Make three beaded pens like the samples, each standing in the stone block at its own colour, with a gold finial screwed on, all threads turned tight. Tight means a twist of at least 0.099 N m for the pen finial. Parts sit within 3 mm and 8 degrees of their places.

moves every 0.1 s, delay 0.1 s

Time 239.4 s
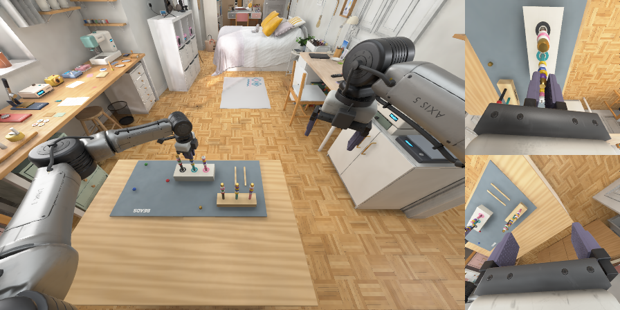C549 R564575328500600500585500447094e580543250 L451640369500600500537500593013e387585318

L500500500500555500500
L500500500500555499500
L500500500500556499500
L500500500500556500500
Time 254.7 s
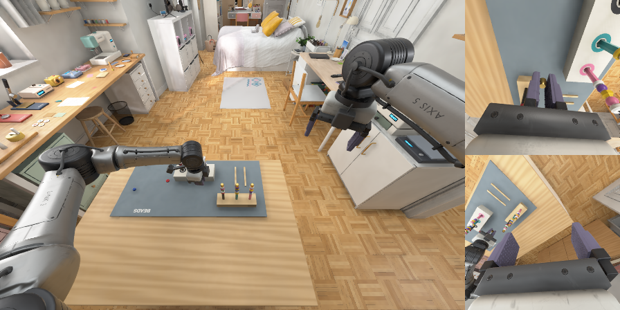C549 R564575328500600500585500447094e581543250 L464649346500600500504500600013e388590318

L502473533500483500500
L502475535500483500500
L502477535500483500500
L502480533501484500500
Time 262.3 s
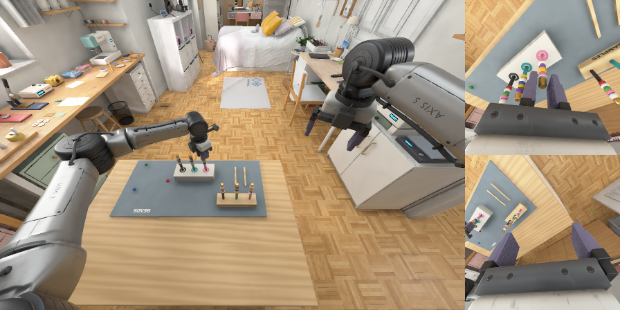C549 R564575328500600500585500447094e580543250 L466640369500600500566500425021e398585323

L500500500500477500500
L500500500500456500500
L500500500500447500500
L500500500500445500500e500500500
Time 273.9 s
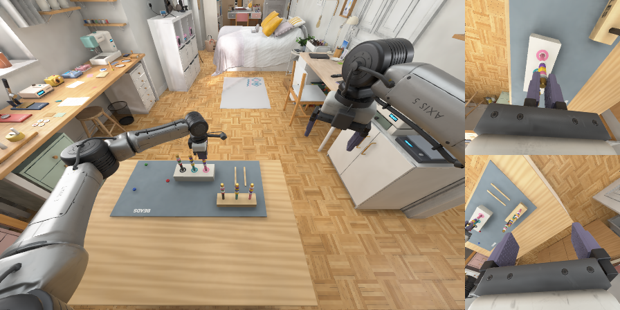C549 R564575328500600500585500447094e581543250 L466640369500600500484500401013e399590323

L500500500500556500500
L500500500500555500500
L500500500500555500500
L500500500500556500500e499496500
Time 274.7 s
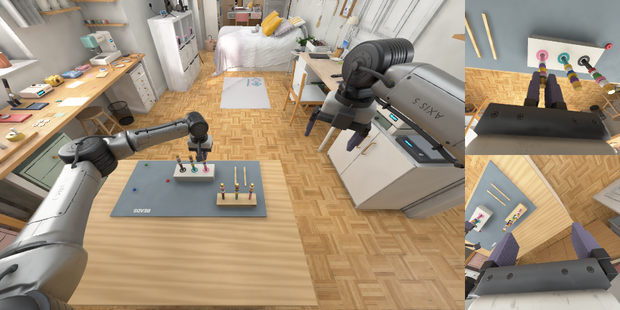C549 R564575328500600500585500447094e581543250 L466640369499600500403499525013e398588323

L500500501500556500500e499496500
L500500500500556500500
L500500500500556500500
L500500500500555500500
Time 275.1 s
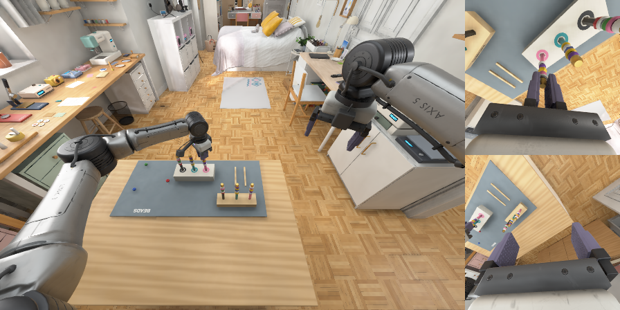C549 R564575328500600500585500447094e580543250 L466640369500600500454500589013e398587323

L500500500500555500500e501497501
L500500500500555499500
L500500500500555499500
L500500500500556500500
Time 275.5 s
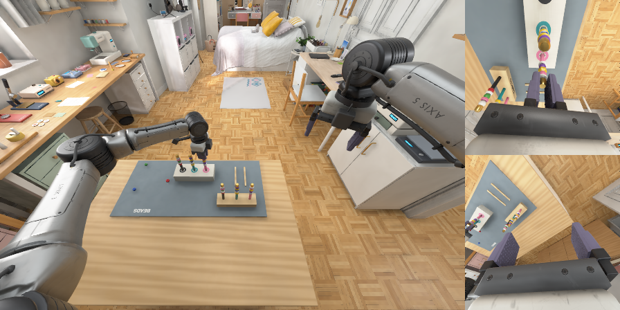C549 R564575328500600500585500447094e580543250 L466640369500600500534500594013e398587323

L501500500500556500500e501496501
L500500500500555500500
L500500500500555500500
L500500500500555500500
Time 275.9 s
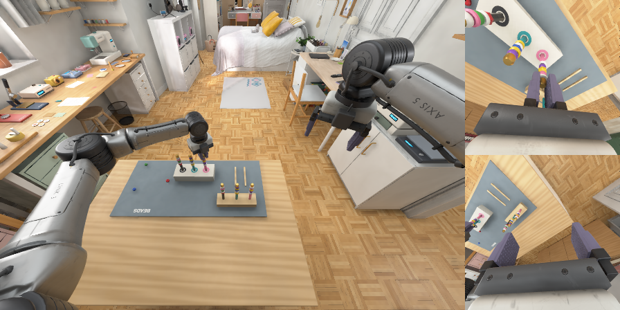C549 R564575328500600500585500447094e580543250 L466640369500600500588500547013e398586323

L500500500500556499500
L500500500500556499500e499496500
L500500500500556500500
L500500500500551500510
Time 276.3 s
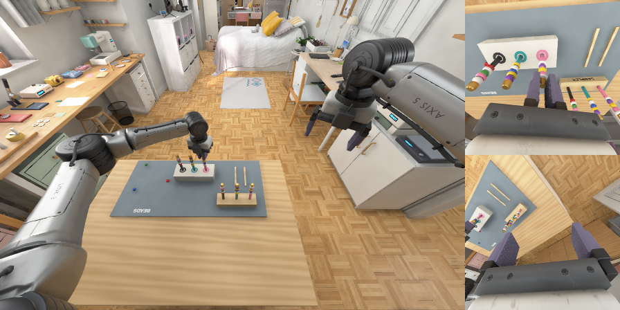C549 R564575328500600500585500447094e580543250 L466640369500600500590500456013e398585323

L500500500500532500508
L500500500500512500500
hold
L500500500500496499500
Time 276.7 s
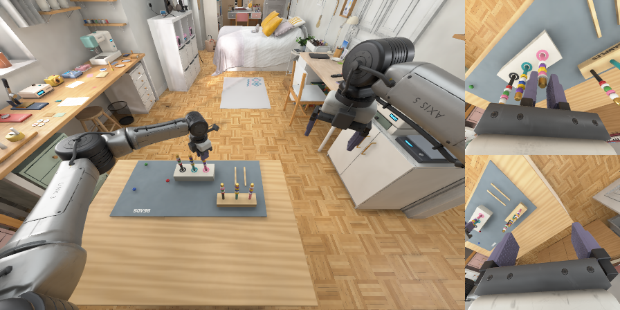C549 R564575328500600500585500447094e580543250 L466640369500600500566500425021e398585323

L500500500500476500500
L500500500500456500500
L501500500500447500500e500499500
L500500500500444500500
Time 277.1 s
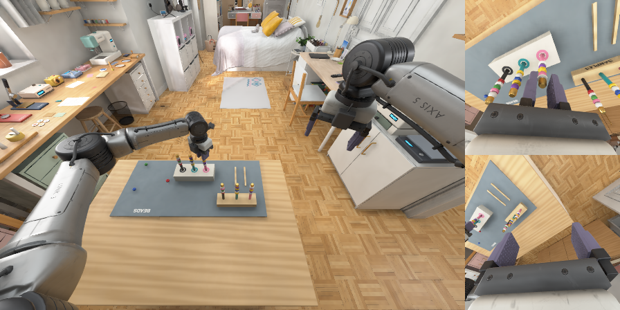C549 R564575328500600500585500447094e580543250 L466640369500600500592500460021e398586323

L500499500500444500500
L500500500500445500500
L500500500500445500500
L500500500500445500500e500499500
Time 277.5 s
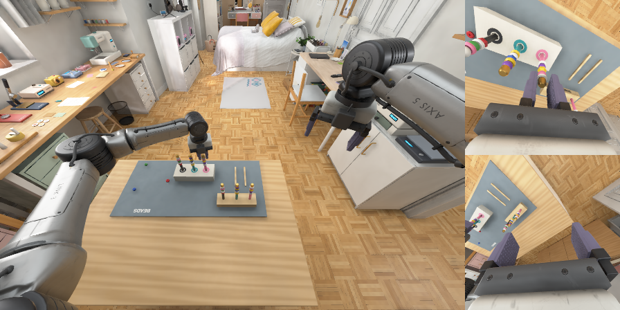C549 R564575328500600500585500447094e580543250 L466640369501600500591499541021e398587323

L500500500500444500500
L500500500500444500500
L500500500499445500500
L500500500499445500500e500500500
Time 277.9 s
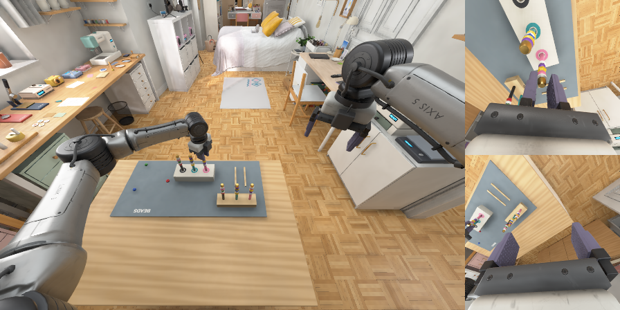C549 R562571327500600500585500448094e579539248 L464636367500600501529499596021e396584320

L500500500500445500500
L500499500500444500500
L499500500499444500500
L500500500500445500500e500499500
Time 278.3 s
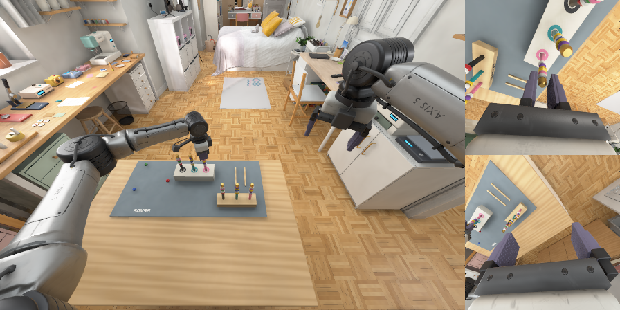C549 R564575328500600500585500447094e580543250 L466640369500600500449500586021e398588323

L500501500500445501500
L500500500500445500500
L500500500500444500500
L500500500500445500500
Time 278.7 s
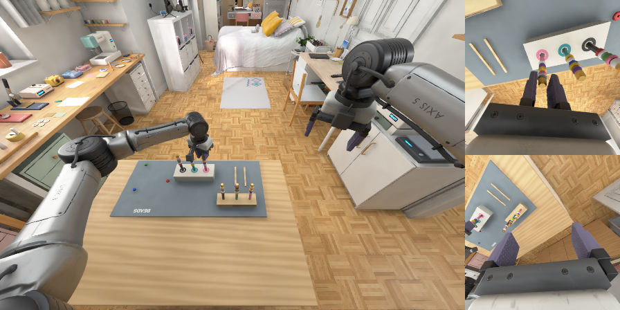C549 R564575328500600500585500447094e580543250 L466640369500600500402500521021e398589323

L500500500500445500500e500499500
L500500500500445500500
L500500500500444500500
L500500500500444500500
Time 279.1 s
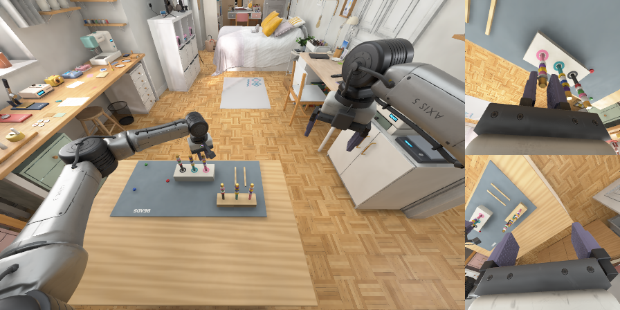C549 R564575328500600500585500447094e581543250 L466640369500600500419500442021e398589323

L500500500500445500500e500501500
L500500500500445500500
L500500500500444500500
L500500500500448500500
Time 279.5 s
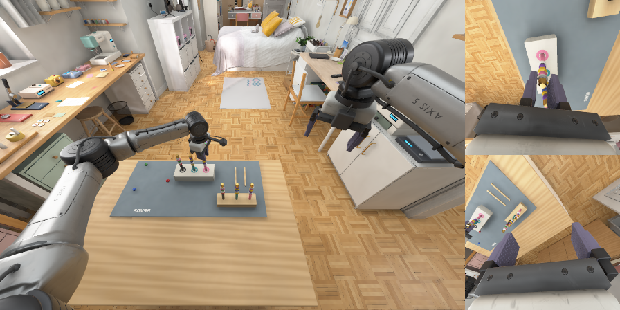C549 R564575328500600500585500447094e581543250 L466640369500600500489500401021e398590323

L500500500500468500500e500500500
L500500500500489500500
hold
L500500500500500500479
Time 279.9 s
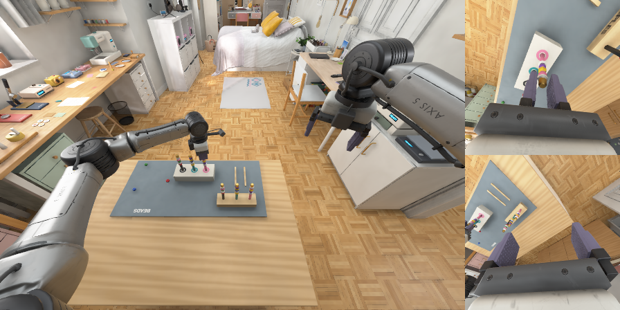C549 R564575328500600500585500447094e580543250 L466640369500600500528500404021e398590323

hold
hold
hold
hold
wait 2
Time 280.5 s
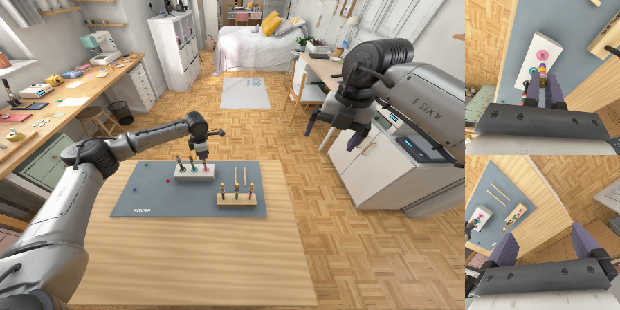C549 R564575328500600500585500447094e581543250 L466640369500600500528500404013e398590323

hold
L500500500500523500500
L500500500500546500500
L500500500500555500500e499496500
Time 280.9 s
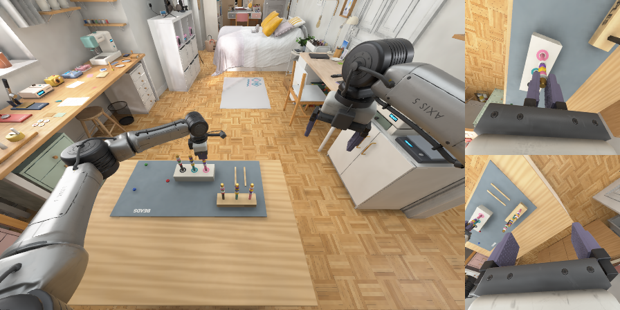C549 R564575328500600500585500447094e581543250 L466640369500600500494500400013e399590323

L500500500500555500500
L500500500500555500500
L500500500500555500500
L500500500500556500500e499496500
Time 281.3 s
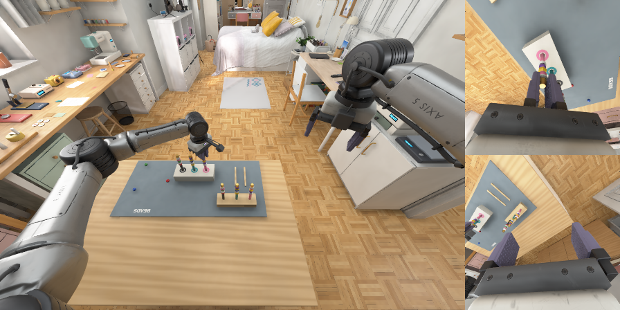C549 R564575328500600500585500447094e581543250 L466640369500600500423500437013e398589323

L500500500500556500500
L500500500500556500500
L500500500500555500500
L500500500500555500500
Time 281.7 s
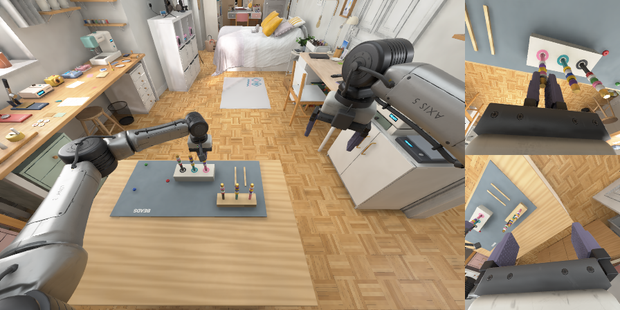C549 R564575328500600500585500447094e581543250 L466640369500600500401500515013e398589323

L500500500500556500500e499496500
L500500500500555500500
L500500500500556500500
L500500500500555500500
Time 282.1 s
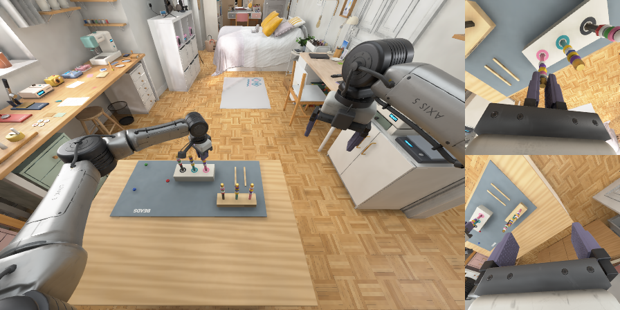C549 R564575328500600500585500447094e581543250 L466640369500600500445500584013e398588323

L500500500500555500500
L500500501500556500500e501497501
L500500500500556500500
L500499500500555500500
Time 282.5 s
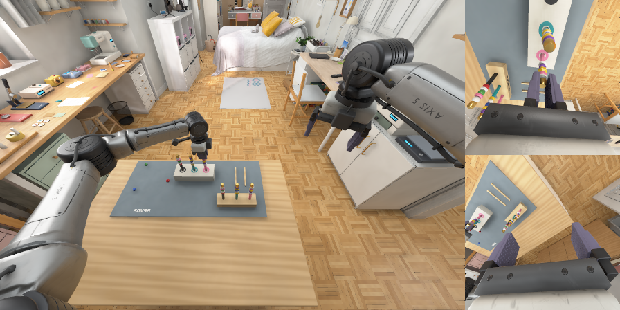C549 R564575328500600500585500447094e580543250 L466640369500600500525500597013e398587323

L500499500500555500500
L500500500500555500500e501496501
L500500500500555500500
L500499500500556499500
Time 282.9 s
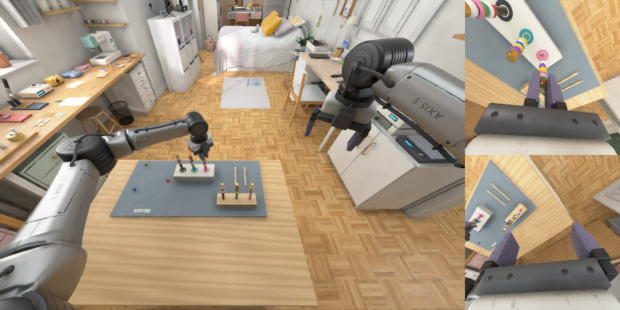C549 R564575328500600500585500447094e580543250 L466640369500600500588500547013e398586323

L500499500500555499500
L500499500500555500500
L501500501500556500500e500497500
L500500501500556500500
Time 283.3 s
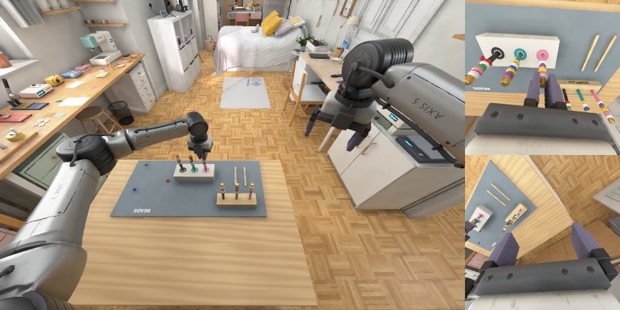C549 R564575328500600500585500447094e581543250 L466640369500600500594500466013e398586323

L500499500500551499510
L500499500500532499508
L500499500500512500500
hold
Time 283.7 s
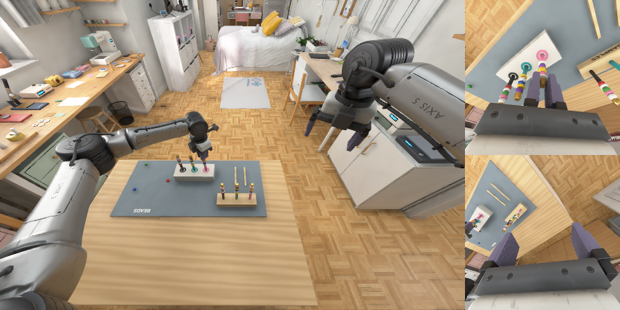C549 R564575328500600500585500447094e581543250 L466640369500600499566500425019e398586323

hold
hold
L500501500500496500500
L500501500500476500500
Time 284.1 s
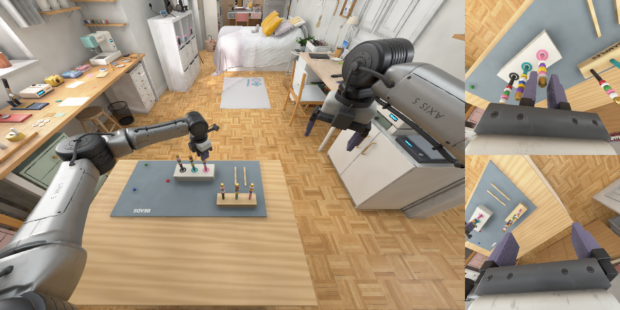C549 R564575328500600500585500447094e580543250 L466640369500600499568500426021e398586323

L500500500500456500500e498498499
L500500500500447500500
L500500500500445500500
L500500500500444500500
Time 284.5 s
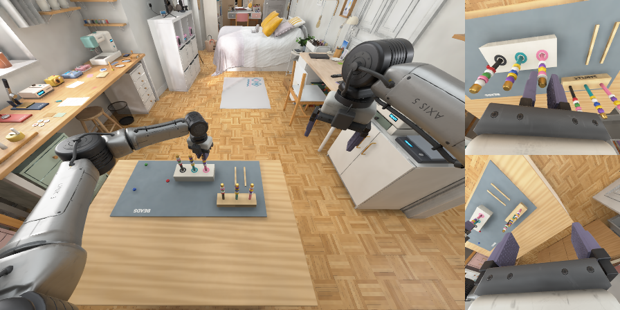C549 R564575328500600500585500447094e581543250 L466640369501600500600499491021e398586323

L500500500500444500500e501499501
L500500500500445501500
L500500500500445500500
L500500500500444500500
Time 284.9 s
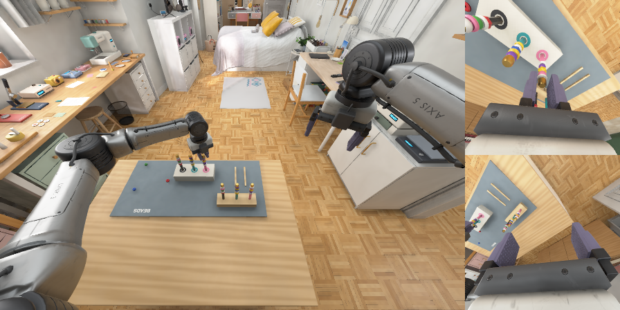C549 R564575328500600500585500447094e580543250 L466640369500600500574499567021e398586323

L500500500500444500500
L500500500500445500500e500500500
L500500500499445500500
L500500500499445500500
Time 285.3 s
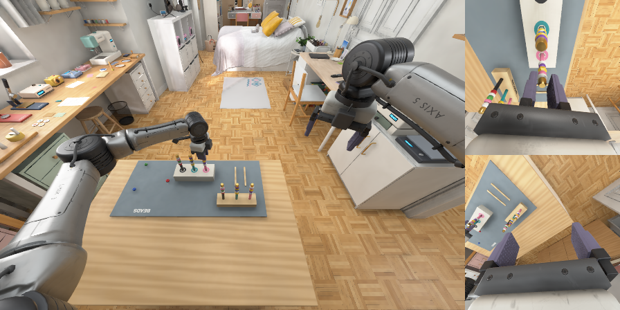C549 R564575328500600500585500447094e580543250 L466640369500600500499500600021e398587323

L500500500500445500500
L500500500500445500500e500500500
L500500500500444500500
L500500500500444500500
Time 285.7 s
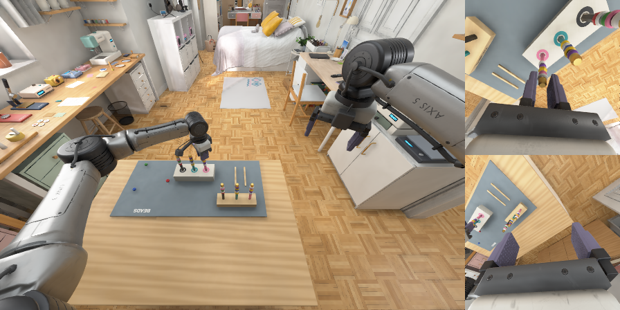C549 R564575328500600500585500447094e581543250 L466640369500600500426500567021e398588323

L500500500500444500500
L500500500499445500500e500499500
L500500500500445500500
L500499500500445500500
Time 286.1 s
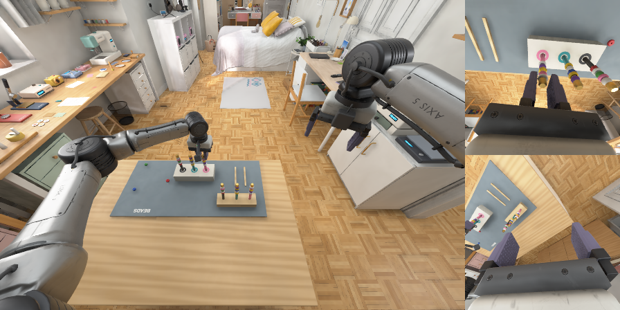C549 R564575328500600500585500447094e581543250 L466640369500600500401500490021e398588323

L500501499500444500500
L500500500500444500500
L500500500500445500500e500500500
L500500500500445500500
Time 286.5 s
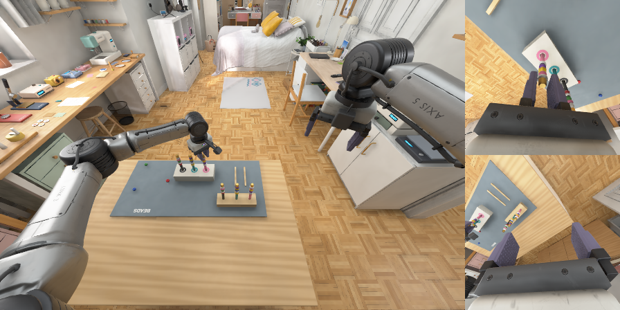C549 R564575328500600500585500447094e580543250 L466640369500600500441500419021e398589323

L500500500500445500500
L500500500499444500500e500500500
L500500500500448500500
L500500501500468500500
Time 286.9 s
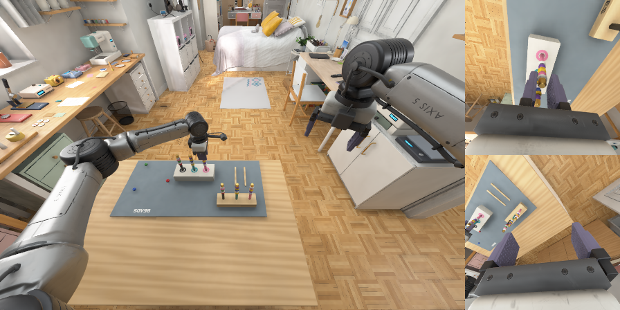C549 R564575328500600500585500447094e580543250 L466640369500600500518500402021e398590323

L500500500500489500500
L500500500500498500500
L500500500500500500479
hold
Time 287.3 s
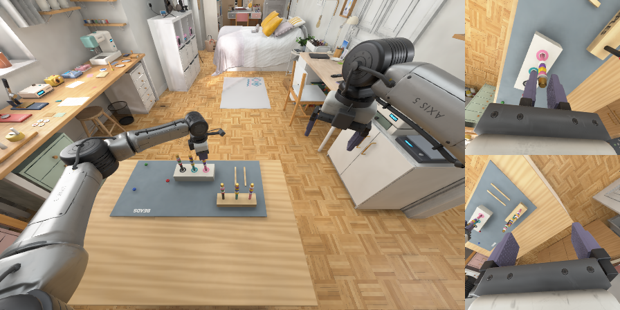C549 R564575328500600500585500447094e580543250 L466640369500600500528500404021e398590323

hold
hold
hold
hold
hold
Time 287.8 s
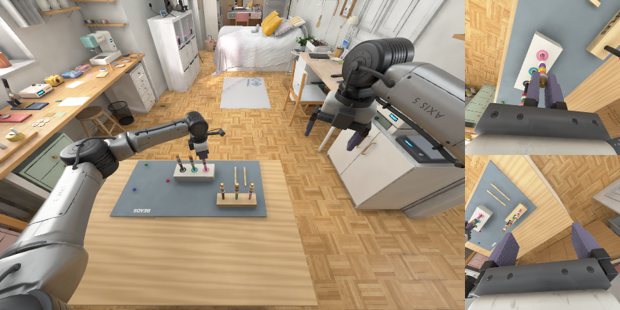C549 R564575328500600500585500447094e580543250 L466640369500600500528500404013e398590323

hold
L500500500500522500500
L500500500500544500500
L500500500500552500500
L500500500500552500500e499495500
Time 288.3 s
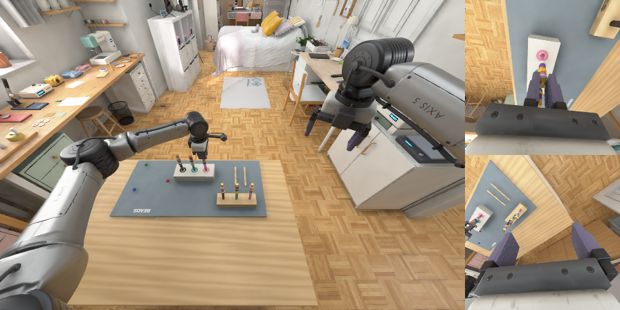C549 R564575328500600500585500447094e580543250 L466640369500600500477500403013e399590323

L500500500500553500500
L500500500500553500500
L500500500500553500500
L500500500500553500500
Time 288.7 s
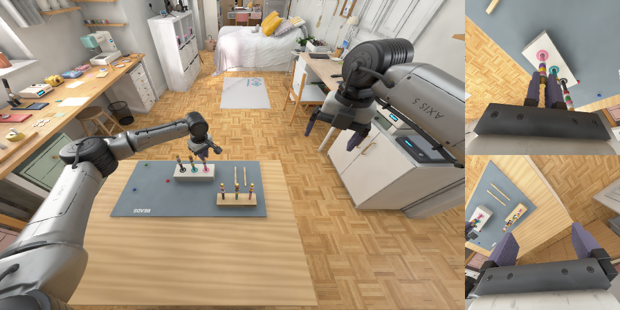C549 R564575328500600500585500447094e581543250 L466640369500600500414500449013e398589323

L500500500500552500500
L500500500500552500500e499496500
L500500500500553500500
L500500501500553500500
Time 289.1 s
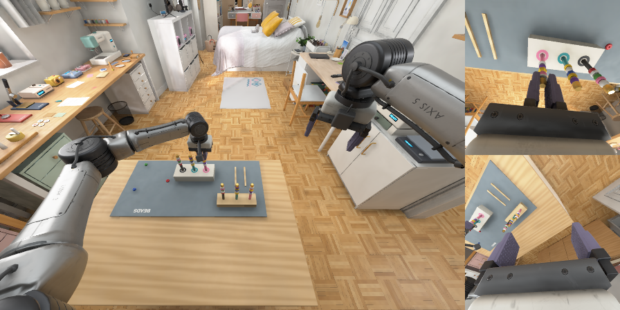C549 R564575328500600500585500447094e581543250 L466640369499600500403499525013e398588323

L500500500500553500500
L500500500500553500500
L500500500500553500500e499496500
L500500500500553500500
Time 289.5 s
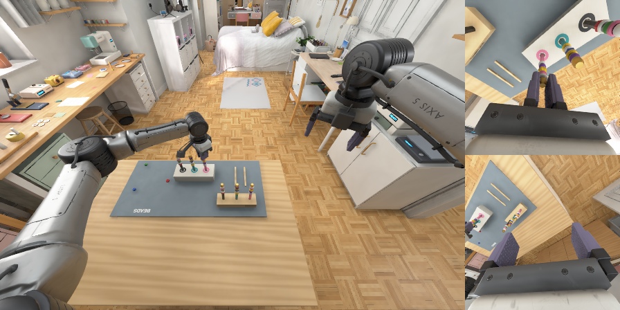C549 R564575328500600500585500447094e580543250 L466640369500600500449500586013e398588323

L500500500500553500500
L500500500500553500500
L500500500500553500500
L500500500500552500500e499495500
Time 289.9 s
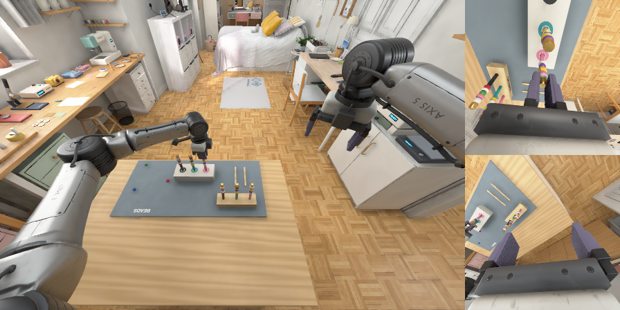C549 R564575328500600500585500447094e580543250 L466640369500600500526500596013e398587323

L500500500500552500500
L500500501500549500500
L500500501500531500500
L500500500500512500500
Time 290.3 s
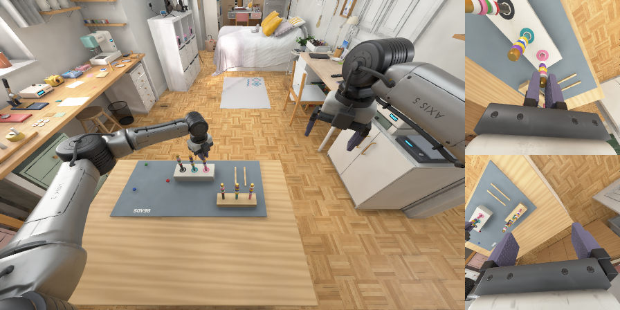C549 R564575328500600500585500447094e580543250 L466640369500600500579500561013e398586323

hold
hold
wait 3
L500500500500508500500
L500500500500517499500
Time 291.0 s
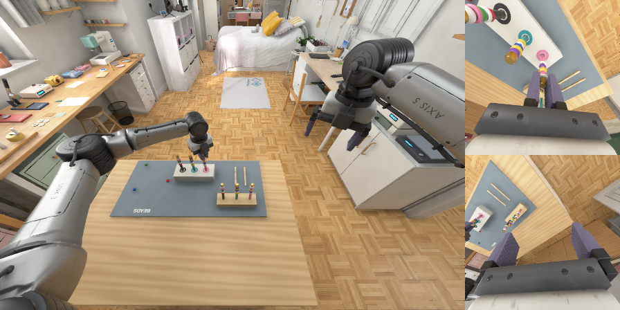C549 R564575328500600500585500447094e580543250 L466640369500600500581500558013e398586323

L500500500500520499500
L500500500500520500500
L500500500500520500500
L500500500500520500500
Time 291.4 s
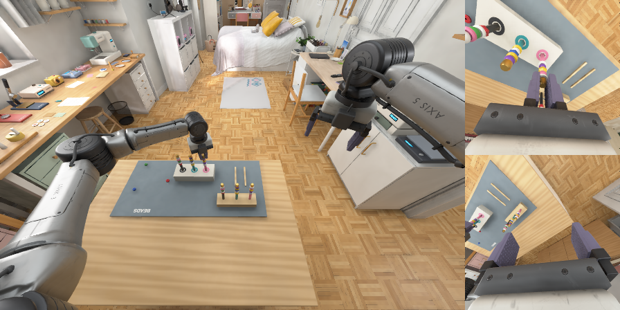C549 R564575328500600500585500447094e580543250 L466640369500600500595500532013e398587323

L500500500500520500500
L500500500500518500500
L500500500500511500500e501496501
hold
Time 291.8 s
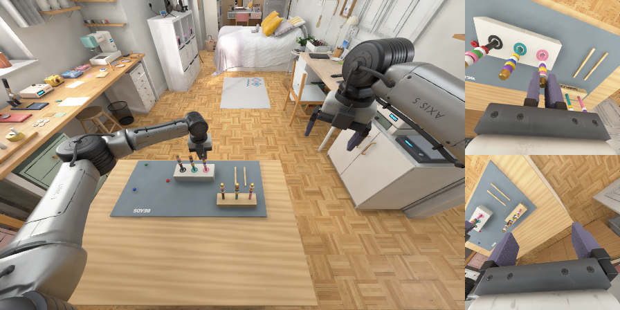C549 R564575328500600500585500447094e580543250 L466640369500600500600500505013e398586323

hold
hold
hold
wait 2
L500500500500507500500
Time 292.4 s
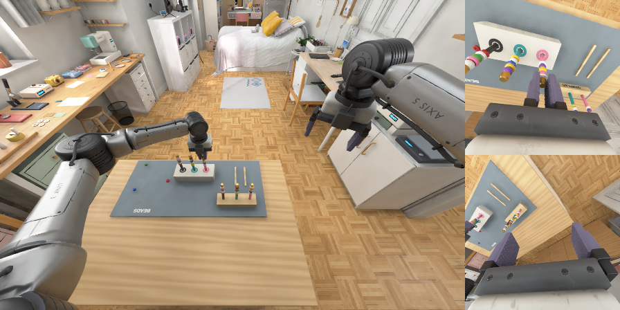C549 R564575328500600500585500447094e580543250 L466640369500600500600500504013e398586323

L500500500500512500515
L500500500500509500500
hold
hold
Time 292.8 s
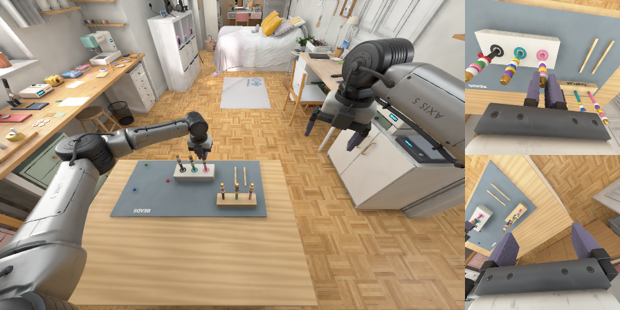C549 R564575328500600500585500447094e580543250 L466640369500600500600500492015e398586323

hold
hold
hold
hold
L500488500
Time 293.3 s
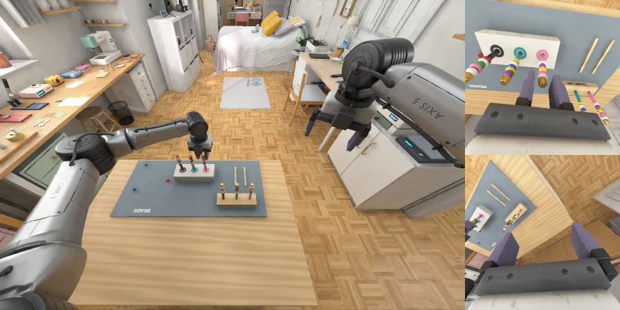C549 R564575328500600500585500447094e580543250 L466640369500600500600500492028e398586323

L500476500
L499464497
L498459492
L496461480
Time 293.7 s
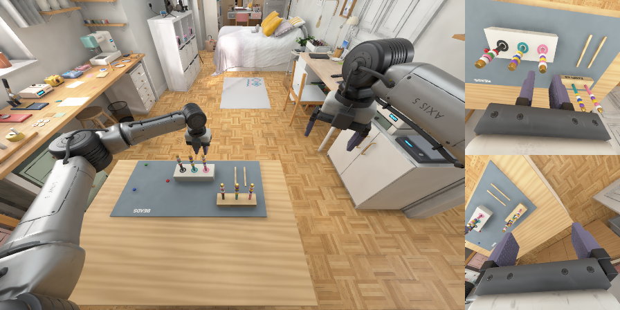C549 R564575328500600500585500447094e580543250 L465626367500600500600500492028e396581323

L493469470
L492478470500500500500
L494487476
L497493487
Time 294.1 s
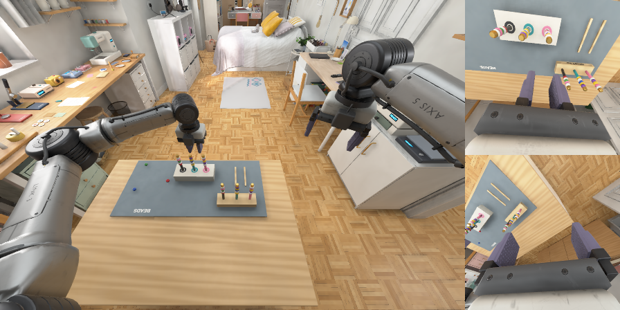C549 R564575328500600500585500447094e581543250 L462615356500600500600500492028e389578320

L499498496
L500500499
hold
hold
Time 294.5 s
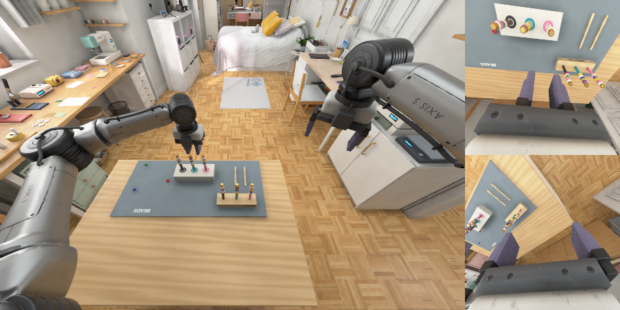C549 R564575328500600500585500447094e580543250 L462615354500600500600500492028e389578319

hold
hold
hold
hold
